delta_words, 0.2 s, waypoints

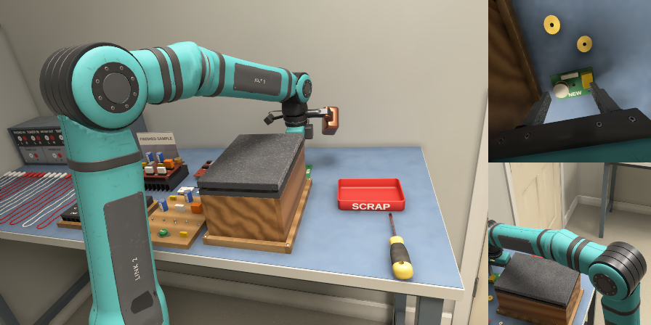R 102 436 900, 0 100 0, 27 0 96, 74. Camera 476, -6 42 91, 99 15 0

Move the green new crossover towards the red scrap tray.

R down 10 near 1 ccw 1
